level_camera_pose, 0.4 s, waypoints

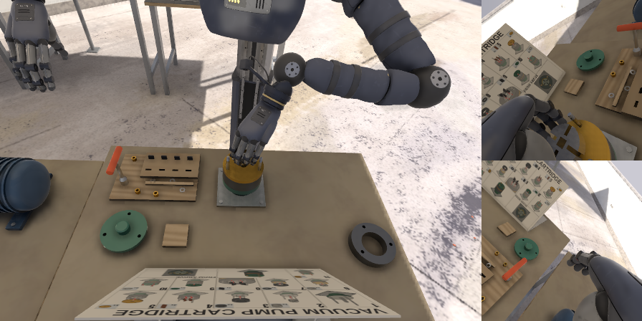R -398 341 552, 0 100 0, 20 0 -98, 96, tips 15 -27 114, 21 120 115, 4 121 116, -13 121 112, -28 117 92. L 40 489 469, -9 99 6, 55 0 83, 48, tips 15 -17 124, 21 -79 125, 4 -81 126, -13 -72 122, -28 -75 109. Base. Camera 1490, 5 75 66, 100 -6 0
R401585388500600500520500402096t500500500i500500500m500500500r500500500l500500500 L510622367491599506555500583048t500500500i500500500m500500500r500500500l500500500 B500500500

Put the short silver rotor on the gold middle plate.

Rl500501498 L510624367491599506555500583033t502467490i499521496m500514497r500501500
